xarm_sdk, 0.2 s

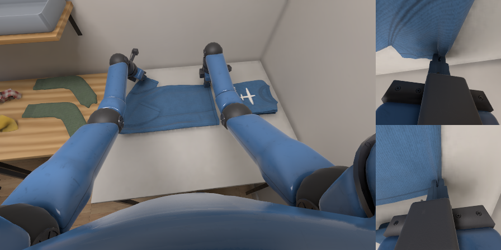R 710 -178 800, 11 0 -99, 99 1 11, 4. L 800 161 804, 46 -24 -85, 56 82 7, 3. Base. Camera 95 -7 1483, 48 -5 -87, -11 -99 0
right.set_servo_cartesian([710.3, -178.1, 800.5, 173.4, 0.0, 90.4])
right.set_gripper_position(32)
left.set_servo_cartesian([800.0, 161.3, 804.1, 175.2, 31.1, 143.2])
left.set_gripper_position(26)
base.move(0.0, 0.0, 0.0)

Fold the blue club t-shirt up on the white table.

right.set_servo_cartesian([721.4, -177.6, 801.3, 170.5, 0.1, 90.4])
right.set_gripper_position(12)
left.set_servo_cartesian([810.9, 161.5, 805.3, 172.8, 33.4, 141.9])
left.set_gripper_position(4)
base.move(-0.1, 0.2, 0.0)
